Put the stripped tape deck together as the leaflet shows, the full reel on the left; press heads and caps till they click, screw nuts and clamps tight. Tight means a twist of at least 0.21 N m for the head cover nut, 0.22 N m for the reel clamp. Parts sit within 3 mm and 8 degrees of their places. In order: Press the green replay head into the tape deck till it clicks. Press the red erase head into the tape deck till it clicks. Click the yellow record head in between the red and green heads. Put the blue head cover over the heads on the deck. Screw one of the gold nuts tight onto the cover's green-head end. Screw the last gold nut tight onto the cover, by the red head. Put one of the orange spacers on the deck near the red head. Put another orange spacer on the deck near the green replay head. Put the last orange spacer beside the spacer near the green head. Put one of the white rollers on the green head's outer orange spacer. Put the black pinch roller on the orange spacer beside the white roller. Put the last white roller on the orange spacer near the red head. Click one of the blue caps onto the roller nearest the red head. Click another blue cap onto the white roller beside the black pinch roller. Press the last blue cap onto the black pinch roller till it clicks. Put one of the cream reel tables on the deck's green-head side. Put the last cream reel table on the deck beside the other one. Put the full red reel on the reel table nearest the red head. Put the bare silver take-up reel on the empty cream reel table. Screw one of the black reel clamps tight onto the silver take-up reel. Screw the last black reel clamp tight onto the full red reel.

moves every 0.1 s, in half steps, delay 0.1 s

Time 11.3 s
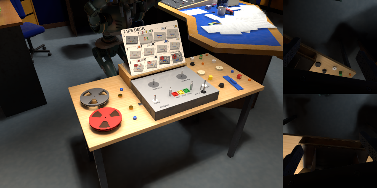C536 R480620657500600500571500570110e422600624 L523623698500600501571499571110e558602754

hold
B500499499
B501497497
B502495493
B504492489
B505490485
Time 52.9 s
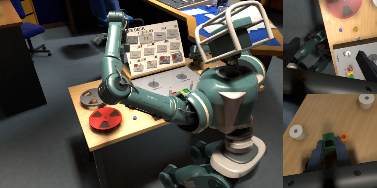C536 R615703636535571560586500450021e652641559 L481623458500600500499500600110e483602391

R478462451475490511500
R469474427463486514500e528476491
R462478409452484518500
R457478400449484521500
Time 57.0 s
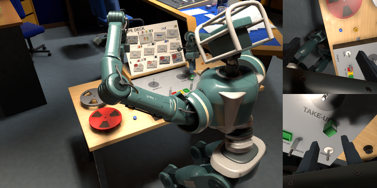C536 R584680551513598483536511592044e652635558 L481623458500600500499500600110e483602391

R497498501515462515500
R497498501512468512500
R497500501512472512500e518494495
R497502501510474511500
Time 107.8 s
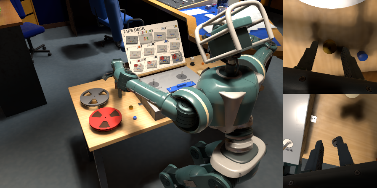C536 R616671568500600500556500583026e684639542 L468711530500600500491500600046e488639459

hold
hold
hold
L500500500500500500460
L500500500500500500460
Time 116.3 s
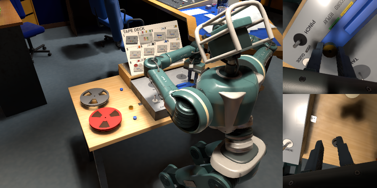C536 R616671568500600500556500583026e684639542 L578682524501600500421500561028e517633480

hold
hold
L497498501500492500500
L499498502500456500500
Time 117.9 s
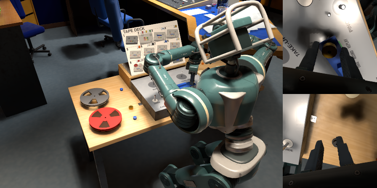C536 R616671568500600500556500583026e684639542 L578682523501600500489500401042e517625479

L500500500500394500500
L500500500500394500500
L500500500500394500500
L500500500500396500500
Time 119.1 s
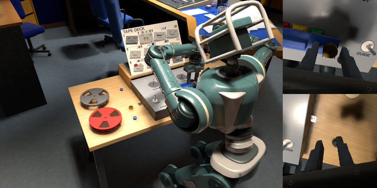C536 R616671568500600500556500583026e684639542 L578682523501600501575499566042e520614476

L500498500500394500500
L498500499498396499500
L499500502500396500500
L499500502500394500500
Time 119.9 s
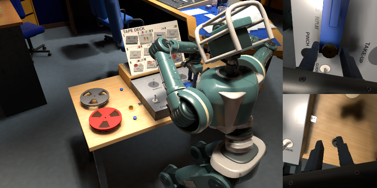C536 R616671568500600500556500583026e684639542 L578682524500600501462500592042e525606474

hold
L500500500500500500460
L500500500500500500460
L500500500500500500460
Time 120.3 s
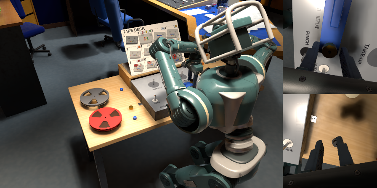C536 R616671568500600500556500583026e684639542 L578682524501600501462500592031e525606474

hold
hold
hold
L500500500500522500500
L500500500500564500500
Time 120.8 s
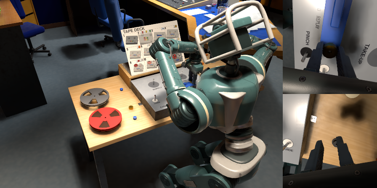C536 R616671568500600500556500583026e684639542 L578682523501600500463500593027e525606474

L500500500500594500500
L500500500500604500500
L500500500500604500500
L500500500500604500500
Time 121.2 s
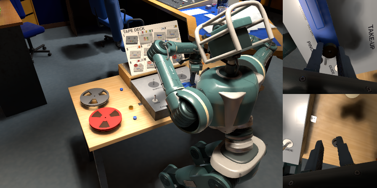C536 R616671568500600500556500583026e684639542 L578682524501600501529499596027e522611476

L500500500500604500500
L500500500500606500500
L498500499500606500500
L498500499500604500500
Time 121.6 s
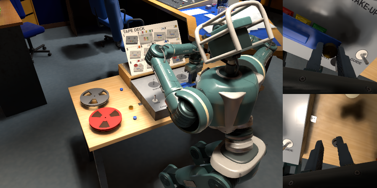C536 R616671568500600500556500583026e684639542 L578682524501600501587499549027e520616477

L499500497500604500500
L499500497500606500500
L499500497499606502500
L498500499499604502500
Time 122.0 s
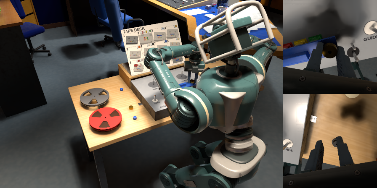C536 R617671568500600500556500583026e684639542 L578682524501600501597499475027e518621478

L498500499500604500500
L498500499500604500500
L496500498500606500500
L496500498499606502500
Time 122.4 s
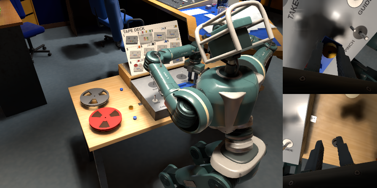C536 R616671568500600500556500583026e684639542 L578682524501600501553500415027e517625479

L496500498499606502500
L498500499500604500500
L498500499500604500500
L498500499500606500500
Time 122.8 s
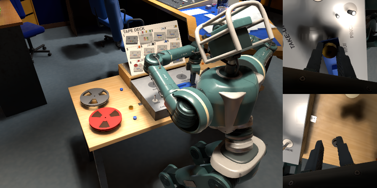C536 R616671568500600500556500583026e684639542 L578682523501600500479500402027e517628479

L497500501500604500500
L497500501500604500500
L497500501502606501500
L497500501502606501500
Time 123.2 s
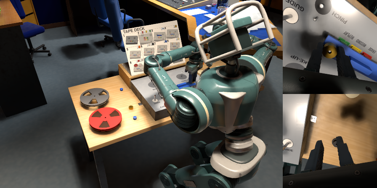C536 R616671568500600500556500583026e684639542 L578682523501600500417501444027e517630480

L497500501500604500500
L497500501500604500500
L497500501500606500500
L499500502500606500500
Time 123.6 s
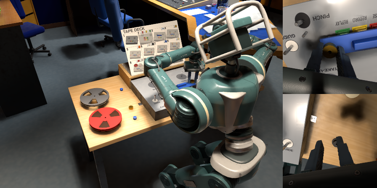C536 R616671568500600500556500583026e684639542 L578682523501600500402501518027e517632480

L499500502500582500500
L500500500500540500500
L500500500500512500500
hold
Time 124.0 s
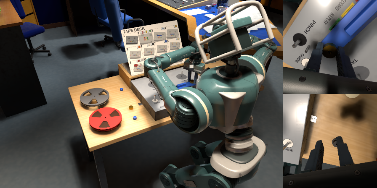C536 R616671568500600500556500583026e684639542 L578682523501600500420500560027e517633480

hold
L500500500500498500515
hold
L500500500500500500500
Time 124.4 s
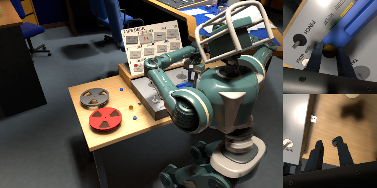C536 R616671568500600500556500583026e684639542 L578682523501600500420500560035e517633480

hold
L500500500500478500500
L500500500500436500500
L500500500500406500500
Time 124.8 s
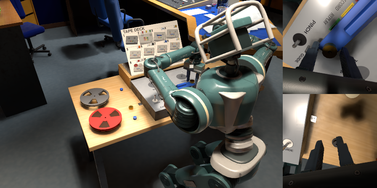C536 R616671568500600500556500583026e684639542 L578682523501600500414500550042e517632480

L500500500500396500500
L500500500500396500500
L500500500500394500500
L500500500500394500500
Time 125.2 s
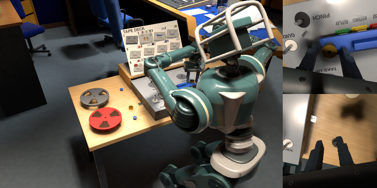C536 R616671568500600500556500583026e684639542 L578682523501600500405501468042e517631480

L500500500500396500500
L500500500500396500500
L500500500500394500500
L500500500500394500500e502480496
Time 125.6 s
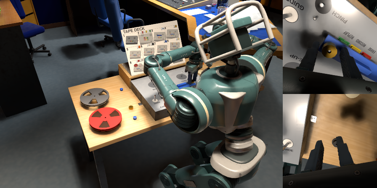C536 R616671568500600500556500583026e684639542 L578682523501600500445500416042e517629479

L500500500500396500500
L500498500500396500500
L500498500500394500500
L500500500500394500500
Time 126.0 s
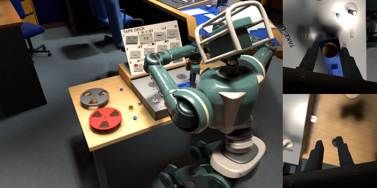C536 R616671568500600500556500583026e684639542 L578682523501600500519500402042e518625479

L500500500500396500500
L500500500500396500500
L500500500500396500500
L500500500500394500500
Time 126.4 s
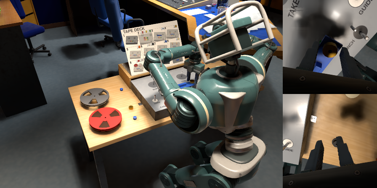C536 R616671568500600500556500583026e684639542 L578682524501600500582499442042e518621478

L500500500500394500500
L500500500500396500500
L500500500499396502500
L500500500499394502500
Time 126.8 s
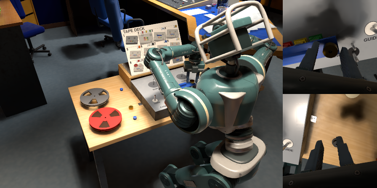C536 R616671568500600500556500583026e684639542 L578682523501600500599499515042e519617477

L500500500500394500500
L500500500500396500500
L500500500500396500500
L500500500500394500500
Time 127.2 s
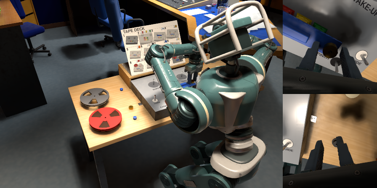C536 R616671568500600500556500583026e684639542 L578682523501600500561499580042e521613476

L500500500500394500500
L500500500500396500500
L500500500500396500500
L500500500500418500500
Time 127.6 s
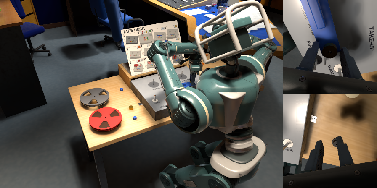C536 R616671568500600500556500583026e684639542 L578682523501600500488500599042e524608474

L500500500500458500500
hold
hold
hold
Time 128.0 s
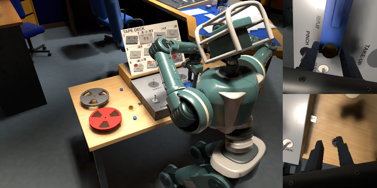C536 R616671568500600500556500583026e684639542 L578682523501600500461500592042e525606474

L500498500500502500460
L500498500500500500460
L499500502500500500464
hold
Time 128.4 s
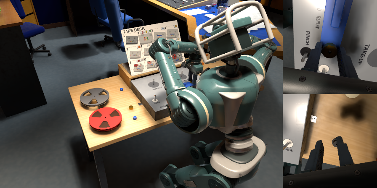C536 R616671568500600500556500583026e684639542 L578682523501600500461500592027e525606474

hold
hold
L500500500500524500500
L500500500500564500500
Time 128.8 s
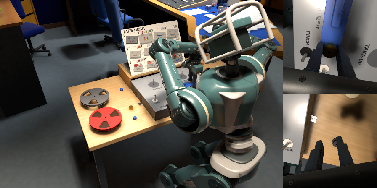C536 R616671568500600500556500583026e684639542 L578682523501600500467500594027e525607474

L500500500500594500500
L500500500500604500500
L500500500500604500500
L500500500500604500500
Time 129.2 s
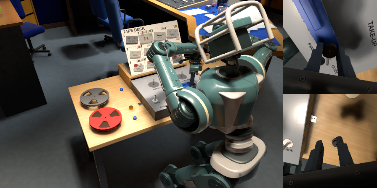C536 R616671568500600500556500583026e684639542 L578682524501600500537499593026e522612476

L500500500500606500500
L500500500500606500500
L500500500500606500500
L499500497500604500500
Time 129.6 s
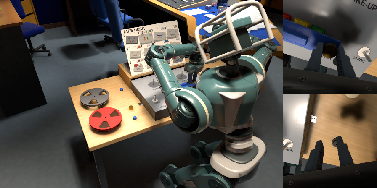C536 R616671568500600500556500583026e684639542 L578682524501600500591499541026e520617477

L499500497500606500500
L499500497500606500500
L499500497500606500500
L499500497500604500500
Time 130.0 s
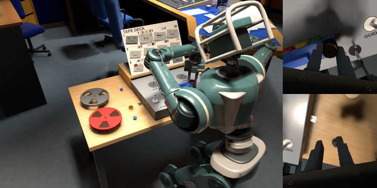C536 R617671568500600500556500583026e684639542 L578682524501600501594499466026e518621478

L498500499500604500500
L498500499499606502500
L496500498499606502500
L496500498500604500500
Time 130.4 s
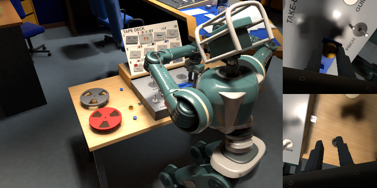C536 R617671568500600500556500583026e684639542 L578682524501600501544500410026e518625479

L496500498500604500500
L496500498499606502500
L496500498499606502500
L498500499500604500500
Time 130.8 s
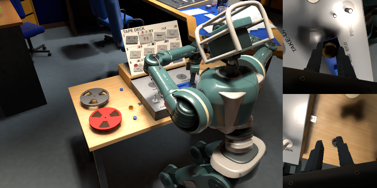C536 R617671568500600500556500583026e684639542 L578682523501600500469501405026e517628479

L497500501500604500500
L497500501500606500500
L497500501500606500500
L497500501500606500500
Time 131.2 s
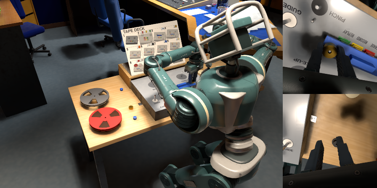C536 R616671568500600500556500583026e684639542 L578682523501600500412501453026e517631480

L497500501500604500500
L497500501502604501500
L497500501500606500500
L499500502500606500500
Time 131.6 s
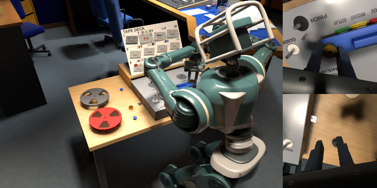C536 R616671568500600500556500583026e684639542 L578682523501600500404501528026e517632480

L499500502500582500500
L500500500500542500500
hold
hold
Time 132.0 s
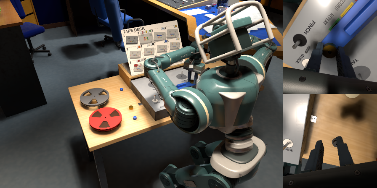C536 R616671568500600500556500583026e684639542 L578682523501600500421501561026e517633480

L500500500500500500515
hold
hold
hold
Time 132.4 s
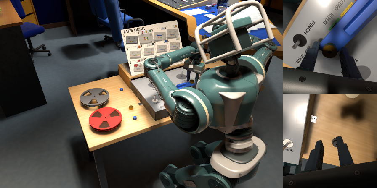C536 R616671568500600500556500583026e684639542 L578682523501600500421501561041e517633480

L500500500500492500500
L500500500500454500500
L500500500500414500500
L500500500500394500500
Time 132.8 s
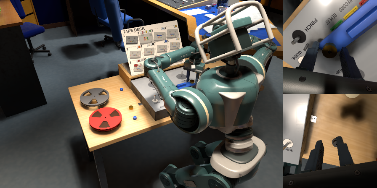C536 R616671568500600500556500583026e684639542 L578682523501600500406501533041e517632480

L500500500500390500500
L500500500500390500500
L500500500500390500500
L500500500500390500500
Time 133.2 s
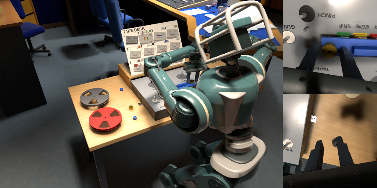C536 R616671568500600500556500583026e684639542 L578682523501600500411501455041e517631480

L500500500500390500500
L500500500500390500500
L500500500500390500500
L500500500500390500500
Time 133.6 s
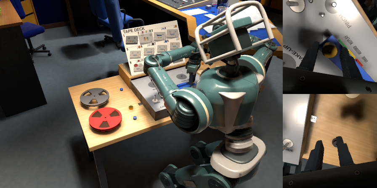C536 R616671568500600500556500583026e684639542 L578682523501600500470500405041e517628479

L500500500500390500500
L500500500500390500500e503478497
L500500500500390500500
L500500500500390500500
